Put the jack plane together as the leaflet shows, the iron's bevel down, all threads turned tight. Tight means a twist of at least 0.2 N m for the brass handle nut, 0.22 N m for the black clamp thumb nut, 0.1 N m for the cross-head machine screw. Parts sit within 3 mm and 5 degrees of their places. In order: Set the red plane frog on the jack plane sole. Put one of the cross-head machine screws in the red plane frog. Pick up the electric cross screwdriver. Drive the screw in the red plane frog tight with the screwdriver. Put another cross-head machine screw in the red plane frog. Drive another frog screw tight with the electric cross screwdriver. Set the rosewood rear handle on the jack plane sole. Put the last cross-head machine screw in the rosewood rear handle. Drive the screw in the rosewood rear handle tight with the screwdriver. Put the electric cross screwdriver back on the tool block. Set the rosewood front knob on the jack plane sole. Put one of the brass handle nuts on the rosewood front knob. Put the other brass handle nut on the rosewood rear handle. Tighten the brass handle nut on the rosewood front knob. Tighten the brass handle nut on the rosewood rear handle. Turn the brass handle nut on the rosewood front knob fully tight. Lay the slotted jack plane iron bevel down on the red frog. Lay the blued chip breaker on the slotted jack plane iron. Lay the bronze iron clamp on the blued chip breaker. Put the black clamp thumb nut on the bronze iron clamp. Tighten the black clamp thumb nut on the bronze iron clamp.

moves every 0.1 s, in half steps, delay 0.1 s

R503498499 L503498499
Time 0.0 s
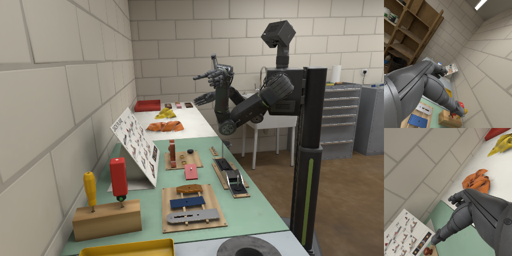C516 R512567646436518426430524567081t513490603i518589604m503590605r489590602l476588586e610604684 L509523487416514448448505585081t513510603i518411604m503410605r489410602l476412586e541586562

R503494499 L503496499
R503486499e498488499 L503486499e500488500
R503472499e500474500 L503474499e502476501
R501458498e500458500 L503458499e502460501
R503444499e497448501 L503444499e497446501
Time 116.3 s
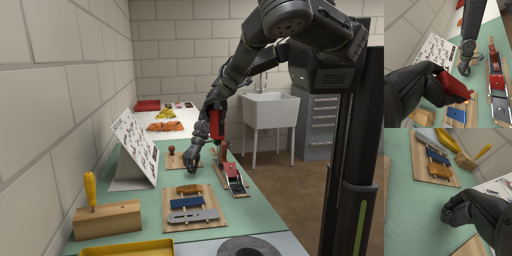C516 R498624508500600500439500421004t513531604i520547605m505548605r492534555l482533550e547524560 L521558473502600502573500432035t505485603i519439605m505437605r489438603l476442592e548481389

R504498501i499501500
hold
hold
Rm499500500
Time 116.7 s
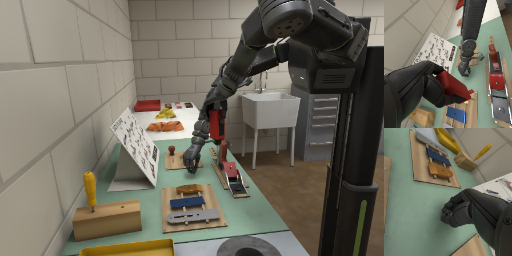C516 R498624508500600500439500421004t513531604i520548605m506548605r492534555l482533550e547524560 L521558473502600502573500432035t505485603i519439605m505437605r489438603l476442592e548481389

hold
Ri500499500
Rt500496500i500504499m500505500
R506498502500504500500t500490500i500511499m500512500
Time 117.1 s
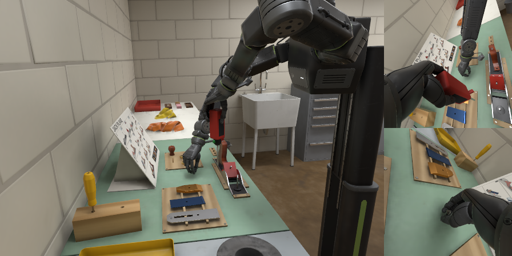C516 R498624508500600500439500421004t513531604i519548605m505548605r492534555l482533550e547524560 L521558473502600502573500432035t505485603i519439605m505437605r489438603l476442592e548481389

R507498505500508500500t500485500i500519498m500519499
R510500507498514499500t500482500i500524498m500524498
R511502512498518499500t500481500i499526497m500526497e489478480
R510502517500522500500t500481500i498527496m500527496e492482487
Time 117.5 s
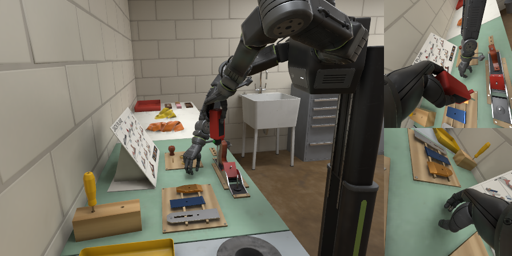C516 R499625508500600499435500424043t513515605i520570604m505570604r492534555l482533550e545521558 L521558473502600502573500432035t505485603i519439605m505437605r489438603l476442592e548481389

R509502518500524500500t500481499i498527495m500526495e496490495
R509502518502524501500t500484498i498519496m500524495e499498504
R509504518501520498500i499509498m500516497
R510504514501516498500i500502498m501507499
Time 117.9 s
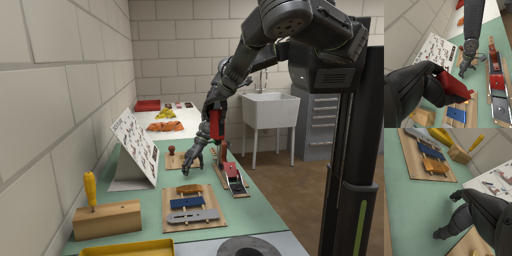C516 R500625511500600499426499433081t513493604i518601598m504602599r492534555l482533550e545520558 L521558473502600502573500432035t505485603i519439605m505437605r489438603l476442592e548481389

Rt500498500i500497501m501499503
Ri501492504m501490506
R503498502i502491504m500485506
Ri502494503m500487504
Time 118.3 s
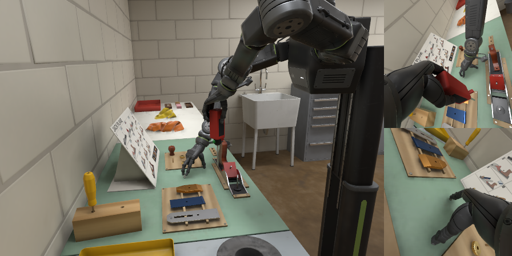C516 R500626512501600500422500437081t513489603i519594602m505601602r492534555l482533550e545519558 L521558473502600502573500432035t505485603i519439605m505437605r489438603l476442592e548481389

Rm500492502
R502498501
hold
hold
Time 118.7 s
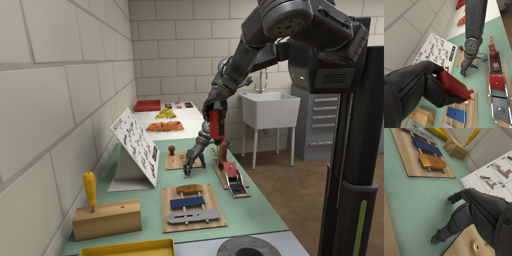C516 R500626512501600500422500437081t513490603i520590604m505590605r492534555l482533550e545519558 L521558473502600502573500432035t505485603i519439605m505437605r489438603l476442592e548481389

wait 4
R502498501
hold
hold
Lt511457481m498515496
hold
hold
hold
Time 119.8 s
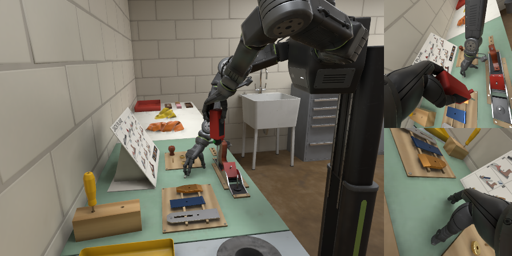C516 R500626512501600500422500437081t513490603i520590604m505590605r492534555l482533550e545519558 L521558473502600502573500432035t508486604i518438605m504437606r489439603l476442592e548481389

Ri498500500m500491500
Ri496500500m499471494
Ri494499500m499453476 Lt506456480r501506499
Ri494499500m500458464
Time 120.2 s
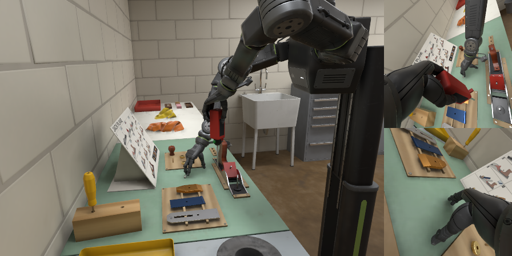C516 R500626512501600500422500437078t513490603i517590604m505571603r492534555l482533550e545519558 L521558473502600502573500432035t508486604i518438605m504437606r489439603l476442592e548481389

Ri498500500m500476467
Ri498501500m500492481
Rm501498491
Ri499500500m500499495
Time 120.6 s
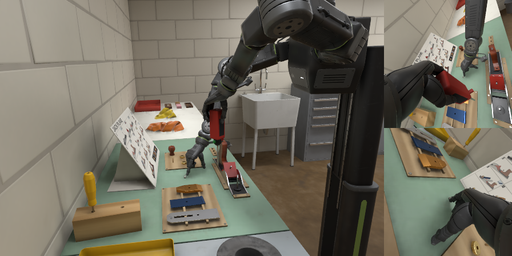C516 R500626512501600500422500437061t513490603i514589604m505537566r492534555l482533550e545519558 L521558473502600502573500432035t507486604i518438605m504437606r489439603l476442592e548481389

hold
R501498503
R498496503 Lt506457481m500514495
R493494507501502503500
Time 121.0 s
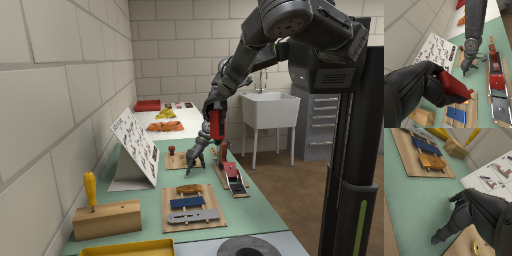C516 R500626512501600500422500437060t513490603i513589604m505536562r492534555l482533550e545519558 L521558473502600502573500432035t507486604i518438605m504437606r489439603l476442592e548481389

R488492506
R485492504
R486494500
R490496493
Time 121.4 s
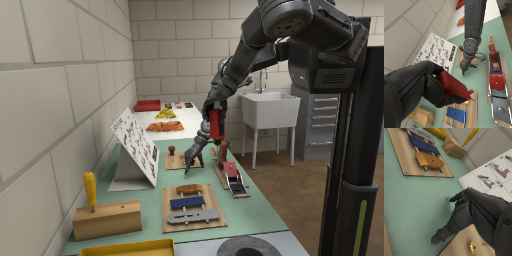C516 R498625513500600500422500438060t513490603i513589604m505536562r492534555l482533550e545519558 L521558473502600502573500432035t504485603i518439605m504436606r489438603l476442592e548481389

R497498491
R502498489
R505498489
R507498490
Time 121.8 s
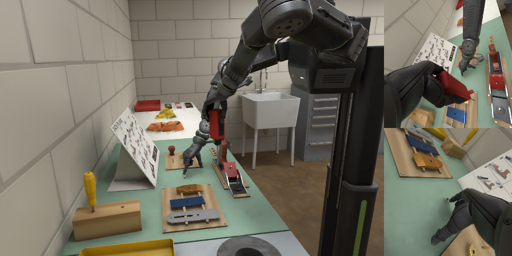C516 R497625512500600500422500438060t513490603i513589604m505536562r492534555l482533550e544519556 L521558473502600502573500432035t504485603i518439605m504436606r489438603l476442592e548481389

R507498490
R507500490
R507498490t500503501i500497501
R507492493497498501500t500509501i500491501
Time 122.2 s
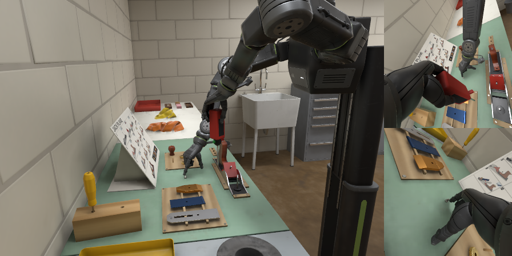C516 R497625510500600500422500438060t513490603i513589604m505536562r492534555l482533550e544519555 L521558473502600502573500432035t504485603i518439605m504436606r489438603l476442592e548481389

R504484498497500501500t500511501i500489501
R499474502493504495500t500512500i500489500
R495466504490512493500t500511500i500488500
R491464503482520488500t500512500i500487500
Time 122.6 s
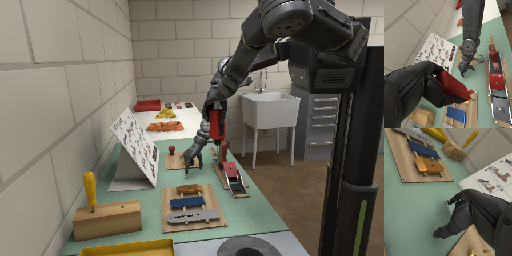C516 R497623509501600498421499438041t513502605i513576605m505536562r492534555l482533550e544517556 L521558473502600502573500432035t504485603i518439605m504436606r489438603l476442592e548481389

R487464505475524483500t500504500i500495500
R483468508474526482500t500504500i500498500m500500499r500500499l500500499
R485472507474524485500t500501500i500497500m501500500r499500500
R488478506481518489500t500503500i500495500
